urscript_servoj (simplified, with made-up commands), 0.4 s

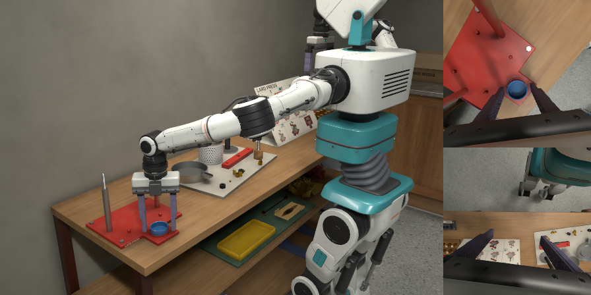R joints 121 50 -88 115 -60 104 -110, 350 -200 350, 0 0 -100, 0 100 0, 128. L joints 102 101 -122 81 -89 69 -57, 268 660 30, 0 0 -100, -61 -79 0, 72. Torso joints 390. Base. Camera -570 1174 645, 69 -63 -36, -67 -74 0
right: servoj([2.1201, 0.8691, -1.5383, 2.0130, -1.0448, 1.8134, -1.9240])
right: rq_move(0)
left: servoj([1.7749, 1.7628, -2.1322, 1.4207, -1.5577, 1.2099, -0.9894])
left: rq_move(111)
set_torso([0.390])
set_base([0.000, 0.000, 0.0000])

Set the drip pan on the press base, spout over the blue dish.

right: servoj([2.1203, 0.8701, -1.5381, 2.0139, -1.0447, 1.8135, -1.9240])
left: servoj([1.7770, 1.7784, -2.0911, 1.4372, -1.5741, 1.2510, -0.9858])
set_base([0.000, 0.000, -0.0001])
